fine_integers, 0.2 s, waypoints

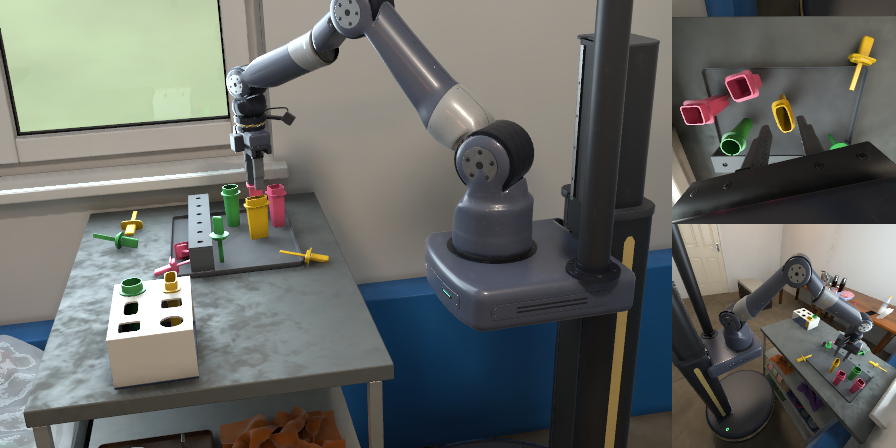R 450 -416 139, 0 0 -100, -25 97 0, 38. Base. Camera 588 1259 683, -17 -92 -36, -98 20 -4
45033,-41567,13899,-4027,31130,25,3784,0,0,0

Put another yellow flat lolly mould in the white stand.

45090,-41615,11833,-4027,31129,24,3784,0,0,-1
